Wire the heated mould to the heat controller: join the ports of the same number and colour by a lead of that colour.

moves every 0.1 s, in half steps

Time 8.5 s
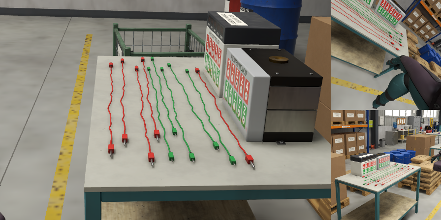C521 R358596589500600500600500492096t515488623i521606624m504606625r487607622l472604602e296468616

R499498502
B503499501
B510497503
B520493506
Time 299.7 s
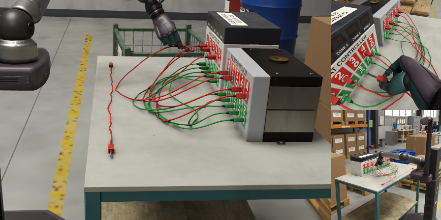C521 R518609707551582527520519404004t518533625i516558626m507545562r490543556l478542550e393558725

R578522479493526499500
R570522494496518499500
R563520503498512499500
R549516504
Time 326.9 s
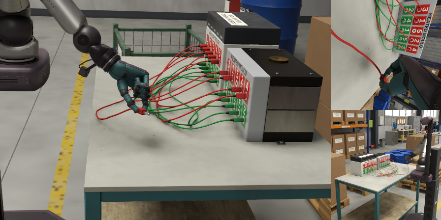C521 R487619563534565432578520559003t517535624i516560625m507545563r490543556l478542551e390513597

R554450569480460517500t501516494i503484494
R556454573482458516500t501518493i503482493
R558458574484458516500t501520493i503480492
R562464578487456513500t501521492i503479491
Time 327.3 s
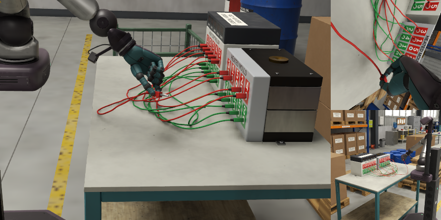C521 R496611575544561434560534572002t517535623i516560624m507545563r490543556l478542551e388515593

R566472584491454511500i504478491
R569480586495452509500
R572488589499452507500
R573498590504452508500
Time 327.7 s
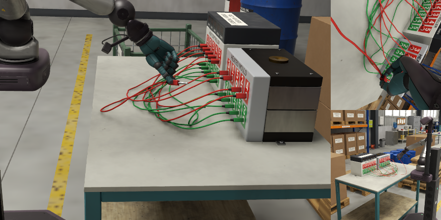C521 R508607589557562445537541584002t517536623i516560625m507545563r490543556l478542551e392525582

R575506591506452505500
R576510590509454505500t500519493i503480492
R577512586510456503500t501521491i504478490
R580514572510460503500t500518493i503481492
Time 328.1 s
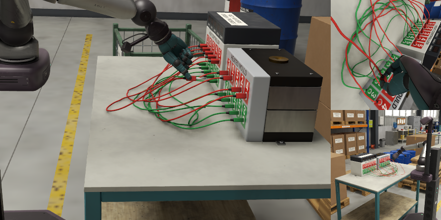C521 R521609605567566464512538592002t516536623i516560625m507545563r490543556l478542551e405540574

R580518554509466502500t500511497i502488496
R577522533506474502500t500508498i502490497
R572522516504482501500i502491497
R566520506500488500500
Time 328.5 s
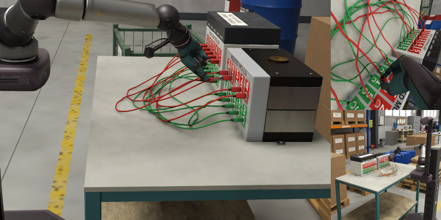C521 R533612612570568478496534594003t515535624i516560625m507545563r490543556l478542551e419553573

R557518501500492500500i501491497
R537512500
hold
hold
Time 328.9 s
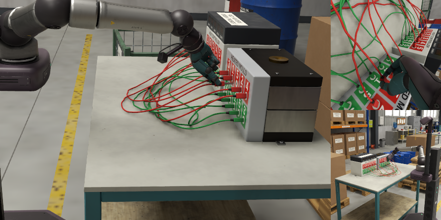C521 R542615613571568482492534594003t515534624i516560625m507545563r490543556l478542551e426558575

hold
hold
R500496503499504502500
R505494504499506504500
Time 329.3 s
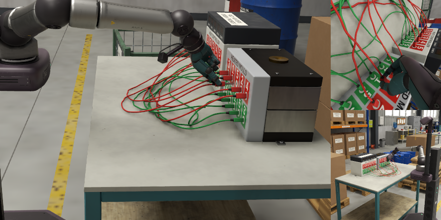C521 R543615613570568481493534594003t515534624i516560625m507545563r490543556l478542551e426558575

R509494505499506504500
R510496503499504504500
R510498503
R512496502
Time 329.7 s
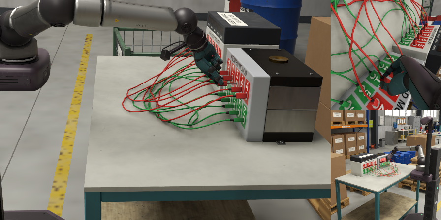C521 R545615613568570479494534594003t515534624i516560625m507545563r490543556l478542551e429557578

R515498504
R517498504
R514498502
hold
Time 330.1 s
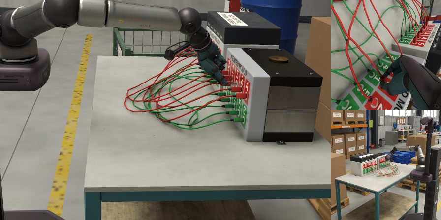C521 R547615613568570479494534594003t515534624i516560625m507545563r490543556l478542551e431558579

R502498501
Rt500511496i501490497
Rt501514495i502487496
Rt501516494i503485494
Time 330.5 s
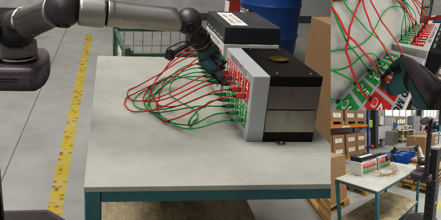C521 R547614613568570479494535594002t515535624i516560625m507545563r490543556l478542551e431558579

R503498500t502524490i504476489l500500501
R511498499t503530486i506470485
R518498500t502523490i503477490
R523498501t501516494i499483493l500500499
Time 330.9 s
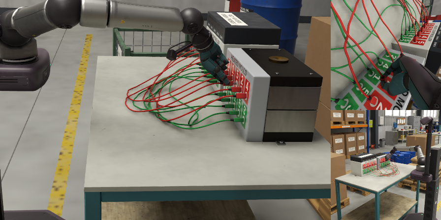C521 R549615613568570479494534594001t514536623i516560625m507545563r490543556l478542551e433559580

R527496499t503520492i504479491
R528494498t504523490i505476489e527518515
R531496497t503527488i505473487l501500500
R533498499t502529486i503470484
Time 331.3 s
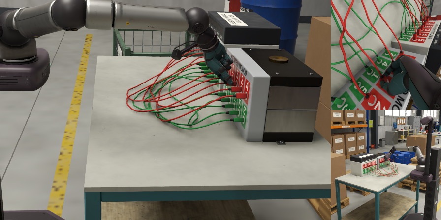C521 R553614614568571479493534594001t516536623i516560624m507545563r490543556l478542550e436561582

R528496498t503530485i506468483
Rt503531485i506469484
R515498497
R504500498
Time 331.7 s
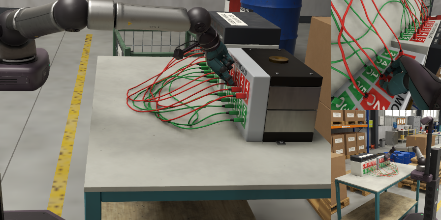C521 R553614614568571479493534594001t518537623i517560625m507545563r490543556l478542550e438562583

R498500499
R500500500
hold
hold
hold
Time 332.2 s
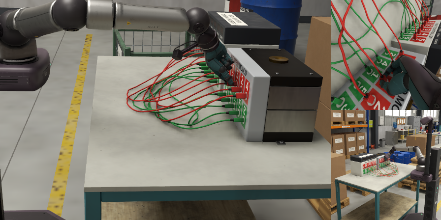C521 R553614614568570479493535594001t517536623i516560625m507545563r490543556l478542550e436561582

Rt501516494i502483494
Rt501500500i500499500
Rt500498500i500502500
Rt500496500i501504500
Rt499488500i500511500m500500502r500499502l500499501
Rt498473500i500526500m500499507r500496504l500499503
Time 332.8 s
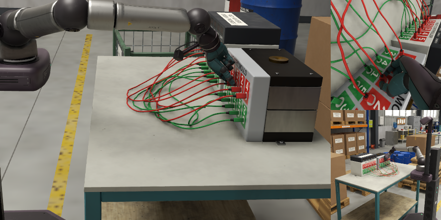C521 R554615614568570479494535594009t517531623i516565625m507545563r490543556l478541551e437561583

Rt498477500i499520500m500498508r500499505l501498506
Rt498486500i499512500m499499508r500499503l501499504
Rm499500505r500501505
Ri499503500l500500502
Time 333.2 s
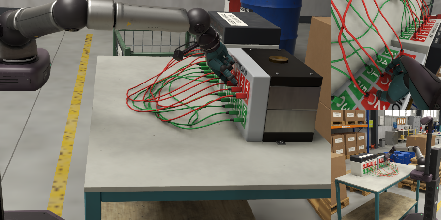C521 R554614613568570479494535594039t515509624i515583625m506543572r490541561l479540555e436561582

Rt500500501m500500502
Rr500500502
Rl500500502
Ri500504500
R488490505r500499501
R468478510l501500501
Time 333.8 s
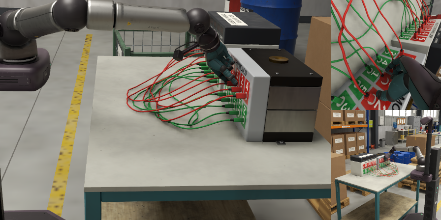C521 R553614613568570479494535594039t515509625i515584626m506543574r490541565l478540559e436561582

R447462513r500499501
R433450514
R424440510i500501500
R417430506i500498500
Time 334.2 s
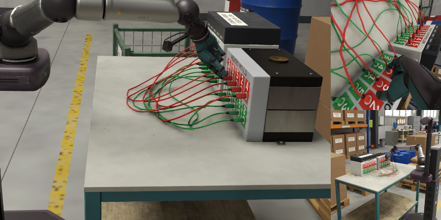C521 R544607615568570479494535594041t515509625i515587625m506543574r490540566l479539559e428553579

R412422502e420444480
R408414501e416446482
R413420501
R428432499
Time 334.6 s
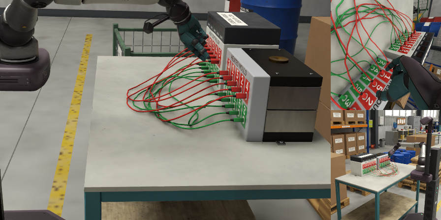C521 R529594615569570479494535594040t515509625i515585625m506543574r490540566l479539559e414544576

R450454500
R472474500
hold
hold
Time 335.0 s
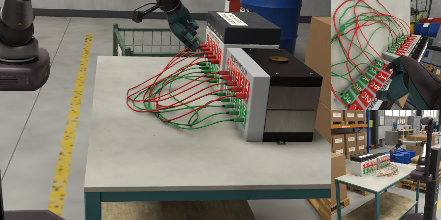C521 R523588615568570479494535594040t515509625i515585625m506543574r490540566l479539559e408540575

hold
hold
hold
hold
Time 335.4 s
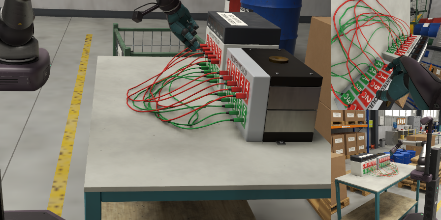C521 R523588615568570479494535594040t515509625i515585625m506543574r490540566l479539559e408540575

hold
hold
hold
hold
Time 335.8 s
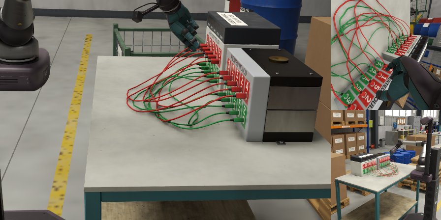C521 R523588615568570479494535594040t515509625i515585625m506543574r490540566l479539559e408540575

done
